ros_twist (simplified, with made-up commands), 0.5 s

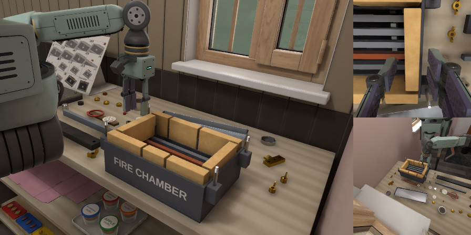R 589 84 171, 0 0 -100, 0 100 0, 42. Base. Camera 57 -407 463, 76 51 -41, 57 -82 6

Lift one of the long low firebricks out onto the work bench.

twist: {linear: {x: 0.002, y: 0.000, z: -0.086}, angular: {x: 0.00, y: 0.00, z: 0.00}}
gripper: {position: 0.042}
cmd_vel: {linear: {x: 0.000, y: 0.000}, angular: {z: 0.000}}
